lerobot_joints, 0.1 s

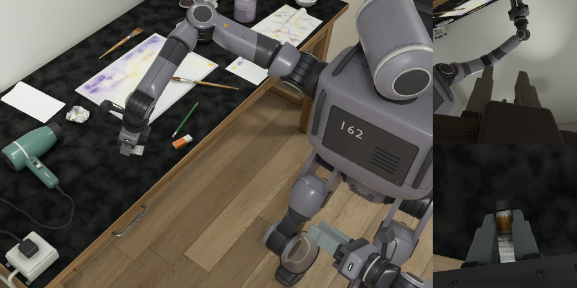R joints -34 109 16 92 -94 71 79, 411 -575 841, 7 -31 -95, -91 -41 7, 22. L joints 40 17 -19 103 -75 79 -76, 416 27 1003, -14 -98 -12, 83 -18 52, 31. Torso joints 272. Camera 1008 199 1945, -52 -40 -75, -61 79 1
{"right_j1.pos": -33.6, "right_j2.pos": 109.3, "right_j3.pos": 16.0, "right_j4.pos": 92.5, "right_j5.pos": -93.6, "right_j6.pos": 70.6, "right_j7.pos": 79.5, "right_grip.pos": 24, "left_j1.pos": 39.6, "left_j2.pos": 17.0, "left_j3.pos": -18.8, "left_j4.pos": 102.7, "left_j5.pos": -75.0, "left_j6.pos": 79.1, "left_j7.pos": -75.8, "left_grip.pos": 33, "t1.pos": 272.3}

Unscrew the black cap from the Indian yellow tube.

{"right_j1.pos": -28.1, "right_j2.pos": 105.9, "right_j3.pos": 16.5, "right_j4.pos": 95.9, "right_j5.pos": -88.4, "right_j6.pos": 73.6, "right_j7.pos": 62.8, "right_grip.pos": 20, "left_j1.pos": 41.2, "left_j2.pos": 14.0, "left_j3.pos": -22.5, "left_j4.pos": 100.7, "left_j5.pos": -78.4, "left_j6.pos": 78.9, "left_j7.pos": -83.9, "left_grip.pos": 33, "t1.pos": 272.3}
